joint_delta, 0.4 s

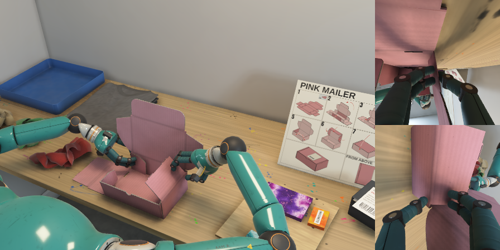R joints 83 76 -34 107 117 -67 -51, 520 -121 95, 6 74 -67, -16 67 73, 38, tips 0 -28 146, 12 28 147, -12 28 147. L joints 79 75 -45 104 128 -45 -150, 551 94 49, 14 -87 -47, 99 11 9, 0, tips 0 6 145, 12 -12 146, -12 -10 143. Torso joints 312. Base. Camera -320 -630 954, 71 41 -57, 47 -88 -4

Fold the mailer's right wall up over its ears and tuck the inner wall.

R499495495496497500499499t500500500i500498500m500500500 L457517503544467575438501t500474482i500524489m500511496 T502
